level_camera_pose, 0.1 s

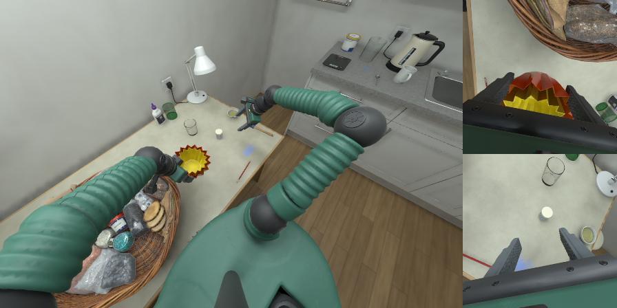R 42 592 579, -46 84 29, -12 -38 92, 72. L -211 590 287, 0 94 33, -79 -20 57, 95. Base. Camera 845, 0 84 54, 100 0 0
R511648395454584529488462592072 L447647322500594533421480557095 B500500500

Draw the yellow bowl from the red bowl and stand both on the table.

R511648394455585528485463592072 L450649325499594534421479557090
